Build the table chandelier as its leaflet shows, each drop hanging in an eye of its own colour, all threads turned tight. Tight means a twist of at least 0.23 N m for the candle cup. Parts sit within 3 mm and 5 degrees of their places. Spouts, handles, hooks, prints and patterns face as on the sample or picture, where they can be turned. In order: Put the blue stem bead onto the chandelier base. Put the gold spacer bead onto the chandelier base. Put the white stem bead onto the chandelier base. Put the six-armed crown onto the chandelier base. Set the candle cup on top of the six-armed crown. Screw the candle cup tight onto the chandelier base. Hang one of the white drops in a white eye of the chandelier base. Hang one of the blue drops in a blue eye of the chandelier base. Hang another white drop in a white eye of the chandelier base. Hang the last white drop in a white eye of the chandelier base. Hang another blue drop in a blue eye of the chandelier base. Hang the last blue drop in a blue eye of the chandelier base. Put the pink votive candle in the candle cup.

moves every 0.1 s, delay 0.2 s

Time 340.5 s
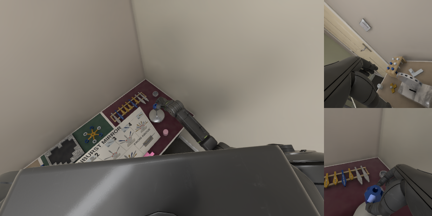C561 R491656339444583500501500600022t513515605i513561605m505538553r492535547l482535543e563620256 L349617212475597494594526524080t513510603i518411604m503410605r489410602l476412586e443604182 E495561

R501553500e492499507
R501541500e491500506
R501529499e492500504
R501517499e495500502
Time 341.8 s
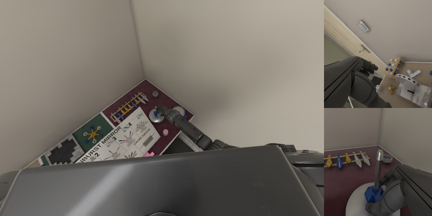C561 R491679338444583500501500600023t513514605i512561605m505538553r492536547l482535543e560620259 L348617215475597496594525521080t513510603i518411604m503410605r489410602l476412586e442604182 E495561

R510485500t500498500i500502500 L512498551508522497500e487486487
R518472501t500495500i500506500m500500502r500500501l500499501 L517497550508523496500e487483484
R523459502t500494500i500508500m500499505 L520497548508524495500
R524446505t500496500m500498506r500499505l500498504 L523496546508524494500
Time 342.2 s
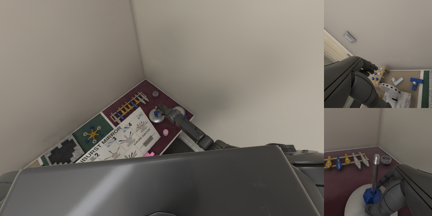C561 R492676338444583500501500600027t513511605i512564605m505538553r492535547l482535543e562620259 L350617230478597507597522503080t513510603i518411604m503410605r489410602l476412586e439603181 E495561

R522437508500500501500m500499506r500499504 L524496545508525494500
R518431511m500500505 L525496544508525493500
R514428514r500500502l501499502 L526495543508525493500
R511428515l501499502e518488522 L527495542507524493500
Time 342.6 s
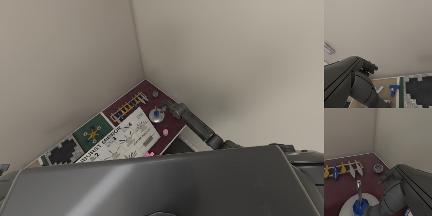C561 R498663340444583501501500600034t513507605i512571605m505536559r492534551l482533546e570618258 L356616243486597518597518482080t513510603i518411604m503410605r489410602l476412586e435599178 E495561

R510427516m500500501r500500502e515486526 L528495541507524493500e483496501
R508427516500500501500r500500502e511485529 L529494540506524492500e481498504
R508427516l500500501e507484531 L531494540506525492500
R507430515r500500502e504483532 L532493540506525492500
